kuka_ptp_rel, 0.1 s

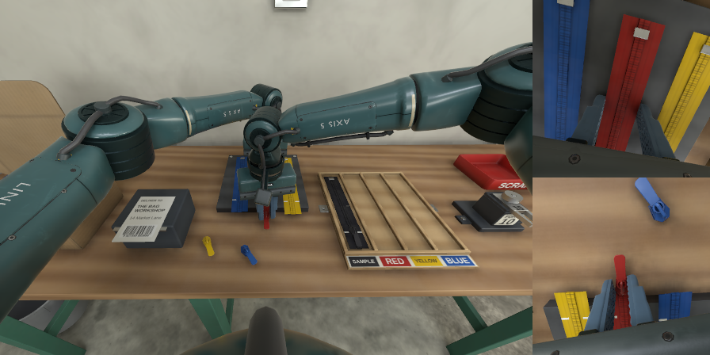R joints 109 12 -111 95 -72 74 -114, 429 -1 833, 0 -1 -100, -18 98 -1, 16. L joints 96 -1 -103 46 -77 85 47, 582 3 830, 1 1 -100, 3 -100 -1, 39. Torso joints 254. Base. Head 0 39. Camera 115 0 1193, 78 0 -63, 0 -100 0

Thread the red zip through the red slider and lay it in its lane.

R: PTP_REL {A1 0.01, A2 0.05, A3 0.07, A4 -0.04, A5 0.10, A6 0.09, A7 -0.09}
R: GRIP(9.8)
L: PTP_REL {A1 0.22, A2 0.75, A3 -0.02, A4 1.94, A5 -0.04, A6 -0.23, A7 1.14}
L: GRIP(34.5)
